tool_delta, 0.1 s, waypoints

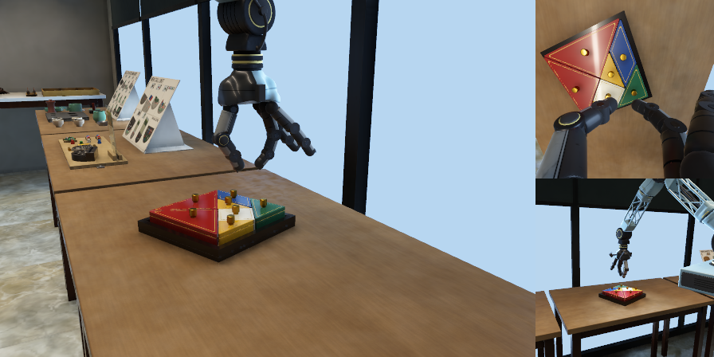R -36 197 887, 1 100 1, 90 -2 44, 23, tips 0 -25 176, 30 122 160, 0 22 178, -30 123 158. Camera 346, 0 26 97, 100 0 0

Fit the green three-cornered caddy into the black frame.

R506484448501500500499t500501500i500504497m500501500r500501499
